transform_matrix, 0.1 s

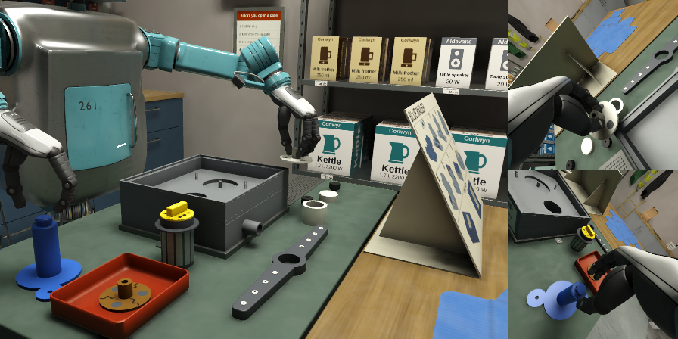R 368 -336 124, 0 0 -100, 93 38 0, 49, tips 15 15 124, 23 79 125, 6 79 125. L 587 124 147, 1 0 -100, -100 6 -1, 12, tips 15 -34 125, 24 -60 125, 6 -62 126. Base. Camera 932 -725 348, -45 85 -26, 88 47 3
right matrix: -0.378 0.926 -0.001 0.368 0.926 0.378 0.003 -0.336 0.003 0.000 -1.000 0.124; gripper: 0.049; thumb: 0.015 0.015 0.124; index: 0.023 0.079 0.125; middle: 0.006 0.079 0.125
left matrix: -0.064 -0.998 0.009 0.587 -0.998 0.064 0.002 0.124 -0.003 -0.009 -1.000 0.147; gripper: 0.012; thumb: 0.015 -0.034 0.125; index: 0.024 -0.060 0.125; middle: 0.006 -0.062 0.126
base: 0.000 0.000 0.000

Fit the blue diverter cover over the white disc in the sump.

right matrix: -0.378 0.926 -0.001 0.368 0.926 0.378 0.003 -0.336 0.003 0.000 -1.000 0.125
left matrix: -0.090 -0.996 0.001 0.540 -0.996 0.090 0.004 0.090 -0.004 0.000 -1.000 0.153; gripper: 0.000; thumb: 0.016 -0.048 0.120; index: 0.023 -0.055 0.123; middle: 0.006 -0.055 0.123
